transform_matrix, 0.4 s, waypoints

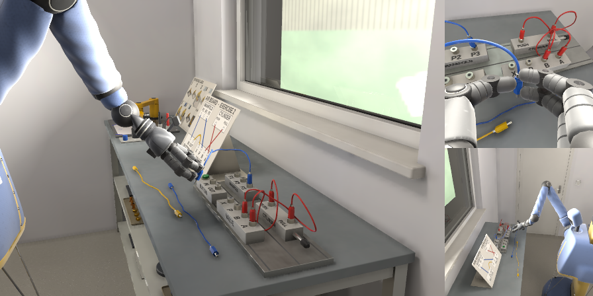R 723 -133 150, 74 -20 -64, -22 -97 4, 4, tips 0 -15 160, 15 9 161, -15 13 161. Base. Camera 573 -1284 538, 18 95 -27, 98 -19 -1
matrix: 0.631 -0.221 0.744 0.723 -0.110 -0.974 -0.196 -0.133 0.768 0.042 -0.639 0.150; gripper: 0.004; thumb: 0.000 -0.015 0.160; index: 0.015 0.009 0.161; middle: -0.015 0.013 0.161
base: 0.000 0.000 0.000

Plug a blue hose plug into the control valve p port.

matrix: 0.370 -0.142 0.918 0.794 0.032 -0.986 -0.165 -0.191 0.928 0.091 -0.360 0.131; gripper: 0.000; thumb: 0.000 0.005 0.145; index: 0.015 -0.006 0.150; middle: -0.015 -0.006 0.150
